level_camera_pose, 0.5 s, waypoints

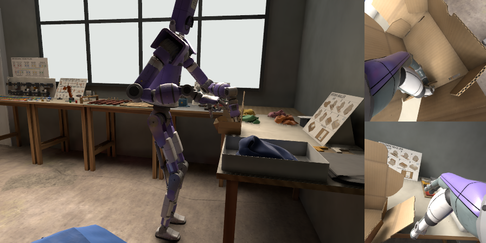R 217 216 1338, 51 85 16, 79 -39 -48, 96, tips 15 -9 124, 24 103 125, 6 103 125, -10 40 66. L 371 336 1626, 27 89 36, 3 -38 92, 51, tips 22 -35 124, 20 -47 116, 5 -155 99, -10 -38 58. Base. Camera 1165, 0 20 98, 100 -2 0
R554554585551585516579461452096t500500500i500500500m500500500r500500500 L593584657527589536503462592051t500500500i500500500m500500500r500500500 B500500500

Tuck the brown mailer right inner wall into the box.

R549574589557581510572456446096i500501500 L592586657526588541504457590036t500484495i500509495m508504504r500499500
